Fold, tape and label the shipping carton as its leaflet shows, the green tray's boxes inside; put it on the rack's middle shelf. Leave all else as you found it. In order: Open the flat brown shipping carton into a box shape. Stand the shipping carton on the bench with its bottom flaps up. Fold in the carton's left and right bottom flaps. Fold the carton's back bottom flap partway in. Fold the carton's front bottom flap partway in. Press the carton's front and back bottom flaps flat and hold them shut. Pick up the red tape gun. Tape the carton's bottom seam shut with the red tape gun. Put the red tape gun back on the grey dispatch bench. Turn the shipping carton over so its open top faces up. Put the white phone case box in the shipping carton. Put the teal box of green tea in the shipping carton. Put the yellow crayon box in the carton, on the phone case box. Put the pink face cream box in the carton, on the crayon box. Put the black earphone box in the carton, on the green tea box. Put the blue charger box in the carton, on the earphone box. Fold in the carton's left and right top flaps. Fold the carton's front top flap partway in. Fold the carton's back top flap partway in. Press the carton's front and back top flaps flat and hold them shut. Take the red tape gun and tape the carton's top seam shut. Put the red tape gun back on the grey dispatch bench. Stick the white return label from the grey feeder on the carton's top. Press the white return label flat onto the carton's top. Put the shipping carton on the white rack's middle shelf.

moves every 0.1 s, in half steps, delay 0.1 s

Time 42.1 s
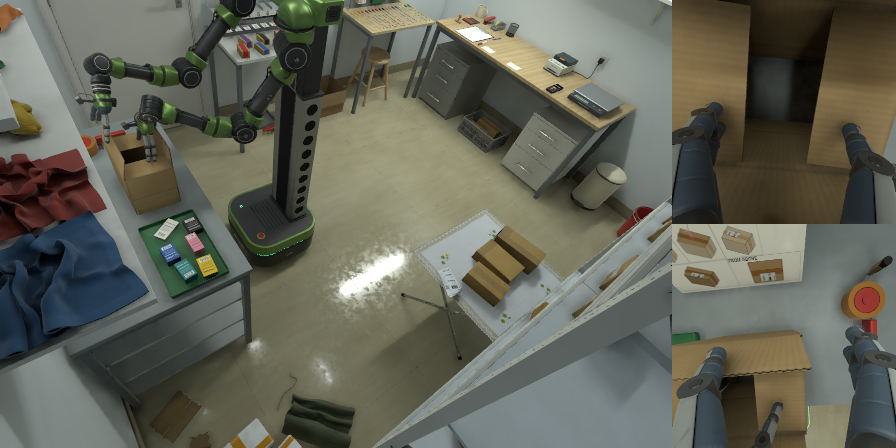C550 R310763549474595481441500581126t500425646i512574646m488574647e375738626 L347779545483598486441502581126t500575645i512426647m488427647e445752564

R547546535
R541556530 Lt500499501
R534564525
R525572519t500501501
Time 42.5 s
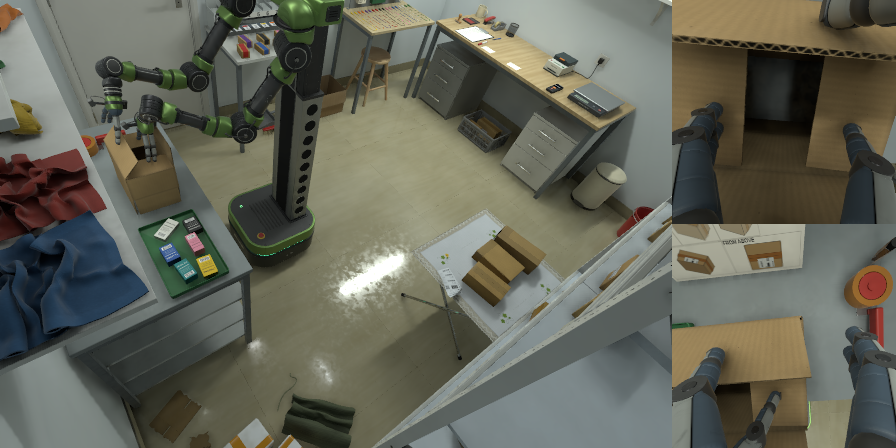C550 R316769553475595480442501581126t500424644i512574646m488574647e381744631 L347779545483598486441502581126t500576645i512426647m488424646e444752564

R517564513 Lm500502501
R510546506t500503502 Lm500503501
R504514501 Lt500499501
R497478497t500504502 Lt500498501
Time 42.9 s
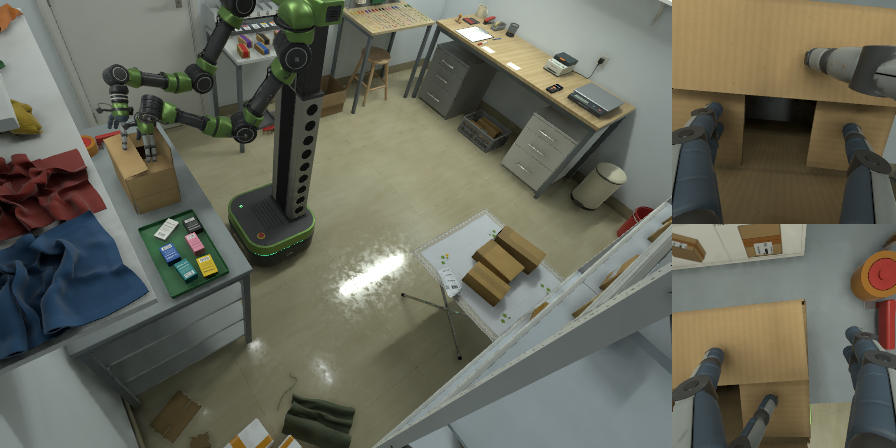C550 R319777555476595480441502581126t500423645i512574646m488574647e385748635 L347779545483598485441502581126t500576645i512426647m488425646e444752564

R490452490 Lm500503501
R478438484 Lt500498500m500503501
R478446484 Lm500504501
R483464489t500503501 Lt500498500
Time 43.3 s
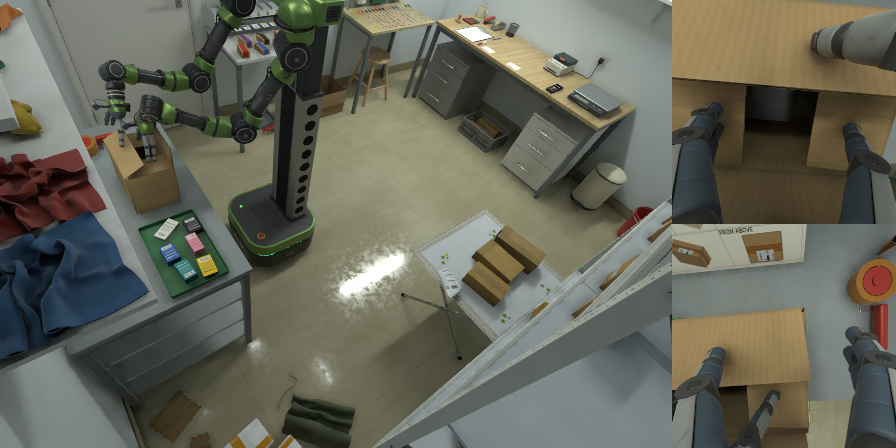C550 R317770553475595481441501581126t500425646i512574646m488574647e383746633 L347779545483598485441502581126t500576645i512426647m488425646e444752564

Lt500497501
hold
Rt500500501 Lm500505502
Rt500499500
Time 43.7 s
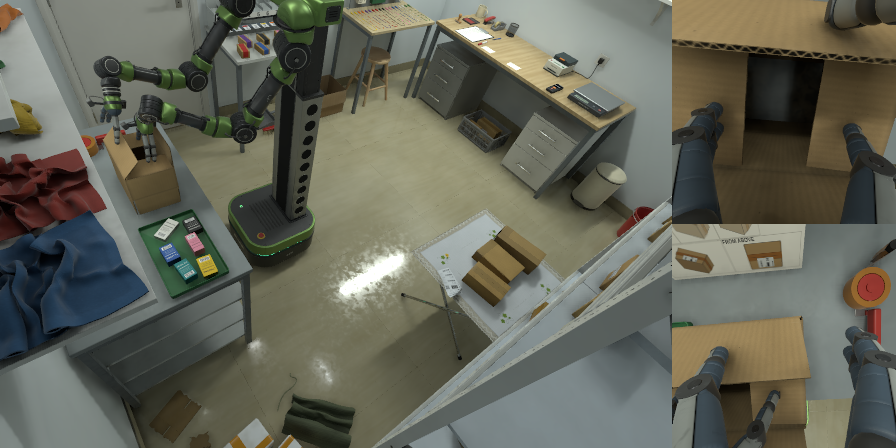C550 R315767553475595482441500581126t500427646i512574646m488574647e380744630 L347779545483598485441502581126t500576645i512426647m488425646e444752564

hold
R495494495t500499499 L509482502m500505502
R485488487 L516440509t500497502
R477488479t500498499 L524398515m500505502
